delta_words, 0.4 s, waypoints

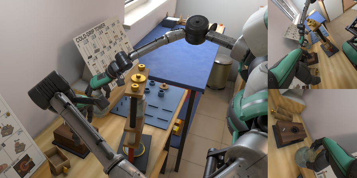R -127 635 875, -2 99 17, -99 0 -12, 45, tips 15 17 124, 24 76 125, 6 76 125, -10 40 59, -21 40 53. L -117 466 494, 0 100 0, -20 0 -98, 50, tips 15 -2 124, 15 -91 125, 6 -43 75, -10 -40 66, -22 -39 59. Base. Camera 1565, 2 55 83, 100 -4 0

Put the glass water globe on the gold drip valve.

R left 5 up 84 near 17 tipaway 0 close 15t502519496i499489498m500490498r500501498l500501499 L right 0 close 1t500500500i500499500m500500499r500500500l500500500 B500500500
